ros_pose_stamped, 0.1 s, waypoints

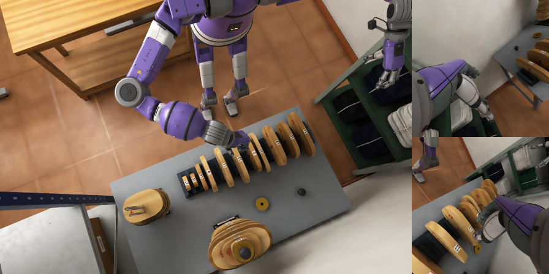R 486 -120 195, 45 -6 -89, -27 94 -20, 25, tips 15 27 124, 23 66 126, 6 67 125, -10 40 66. L 366 428 323, 0 0 -100, -100 0 0, 96, tips 15 12 123, 21 -106 124, 4 -106 125, -13 -107 122. Base. Camera 630 -283 1187, -23 6 -97, 28 96 0
right_pose: {position: {x: 0.4862, y: -0.1196, z: 0.1952}, orientation: {x: -0.158, y: 0.960, z: -0.067, w: 0.221}}
right_gripper: {position: 0.0246}
right_thumb: {thumb_x: 0.0153, thumb_y: 0.0270, thumb_z: 0.1242}
right_index: {index_x: 0.0234, index_y: 0.0662, index_z: 0.1258}
right_middle: {middle_x: 0.0064, middle_y: 0.0670, middle_z: 0.1255}
right_ring: {ring_x: -0.0102, ring_y: 0.0405, ring_z: 0.0660}
left_pose: {position: {x: 0.3657, y: 0.4278, z: 0.3228}, orientation: {x: 0.707, y: -0.707, z: 0.000, w: 0.000}}
left_gripper: {position: 0.0960}
left_thumb: {thumb_x: 0.0151, thumb_y: 0.0120, thumb_z: 0.1231}
left_index: {index_x: 0.0211, index_y: -0.1057, index_z: 0.1242}
left_middle: {middle_x: 0.0040, middle_y: -0.1062, middle_z: 0.1253}
left_ring: {ring_x: -0.0125, ring_y: -0.1069, ring_z: 0.1215}
base: {forward: 0.0000, left: 0.0000, turn_left: 0.000}

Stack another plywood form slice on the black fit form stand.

right_pose: {position: {x: 0.4917, y: -0.0769, z: 0.1859}, orientation: {x: -0.106, y: 0.979, z: -0.027, w: 0.171}}
right_gripper: {position: 0.0249}
right_thumb: {thumb_x: 0.0154, thumb_y: 0.0267, thumb_z: 0.1242}
right_index: {index_x: 0.0234, index_y: 0.0664, index_z: 0.1258}
right_middle: {middle_x: 0.0064, middle_y: 0.0672, middle_z: 0.1255}
right_ring: {ring_x: -0.0102, ring_y: 0.0405, ring_z: 0.0662}
left_pose: {position: {x: 0.3659, y: 0.4287, z: 0.3232}, orientation: {x: 0.707, y: -0.707, z: -0.001, w: 0.000}}
base: {forward: 0.0000, left: 0.0003, turn_left: 0.000}
